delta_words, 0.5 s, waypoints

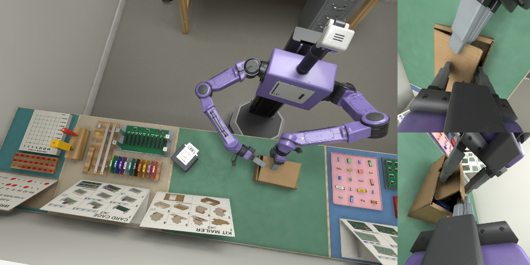R 335 1134 158, 83 16 -53, -5 -93 -36, 5. L 395 1136 166, -6 94 -35, 17 35 92, 61. Base. Camera 1243, -2 96 29, 100 2 0

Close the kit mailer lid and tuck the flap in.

R down 2 away 3 tipnear 1 ccw 1 close 2 L down 3 tipaway 0 close 1 B500500500
